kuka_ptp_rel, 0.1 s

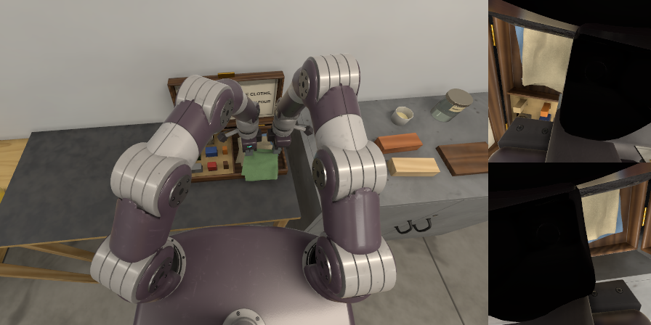R joints -8 54 5 95 4 26 -91, 490 -123 94, 0 3 -100, 100 9 0, 4. L joints -25 47 28 70 3 34 -61, 481 -18 95, 0 -4 -100, -99 -11 0, 4. Torso joints 840. Base. Head 0 60. Camera 10 -1 839, 49 0 -87, 0 -100 0

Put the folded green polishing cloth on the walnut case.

R: PTP_REL {A1 -0.05, A2 1.68, A3 -0.55, A4 -2.31, A5 -0.15, A6 1.17, A7 0.22}
R: GRIP(0.0)
L: PTP_REL {A1 0.43, A2 2.04, A3 -0.89, A4 -2.05, A5 -0.04, A6 0.91, A7 -0.37}
L: GRIP(0.0)
